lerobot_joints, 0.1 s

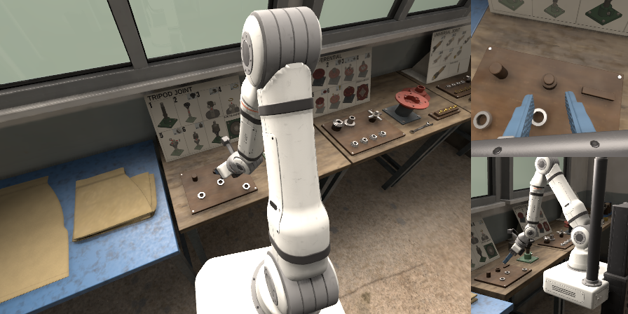R joints -4 31 141 146 30 8, 506 92 905, 52 31 -79, 52 -86 0, 39. Torso joints 548. Camera 0 136 1575, 63 -12 -76, -19 -98 0
{"j1.pos": -3.8, "j2.pos": 30.8, "j3.pos": 140.6, "j4.pos": 146.2, "j5.pos": 30.1, "j6.pos": 7.8, "grip.pos": 36, "t1.pos": 548.3}

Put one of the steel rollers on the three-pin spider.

{"j1.pos": -0.9, "j2.pos": 26.0, "j3.pos": 145.4, "j4.pos": 142.7, "j5.pos": 30.3, "j6.pos": 8.5, "grip.pos": 36, "t1.pos": 548.2}
